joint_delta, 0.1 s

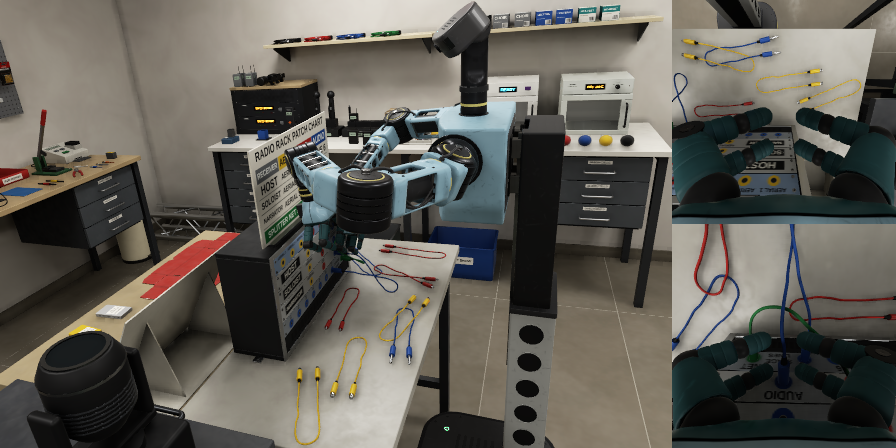R joints 85 29 -112 103 77 -67 -15, 422 -78 920, 4 0 -100, -5 100 -1, 21, tips 19 -19 109, 19 19 109, -19 19 109, -19 -19 109. L joints 113 75 -108 127 -74 97 142, 333 276 1106, -20 0 -98, -1 100 0, 20, tips 19 18 109, 19 -18 109, -19 -18 109, -19 18 109. Torso joints 803. Base. Camera -99 1231 1607, 37 -85 -38, -93 -36 -8

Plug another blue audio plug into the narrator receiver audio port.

R530495530554538451541499t500499500i500501500m500500500r500500500 L500500500500500500500501t500501500i500499500m500499500r500501500 B500500500
